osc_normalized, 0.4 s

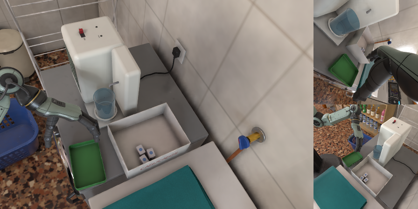R 553 -211 163, -46 -30 -83, 58 -81 -3, 115, tips 19 -18 145, 27 131 147, 5 130 148, -16 131 143. Camera 301 -485 917, 54 6 -84, 31 -94 13

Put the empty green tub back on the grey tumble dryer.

[-0.011, 0.003, 0.017, 0.000, 0.000, 0.000, -1.00, 0.000, 0.000, 0.000, 0.000, 0.000, 0.000, 0.000, 0.000, 0.000, 0.000, 0.000, 0.000]
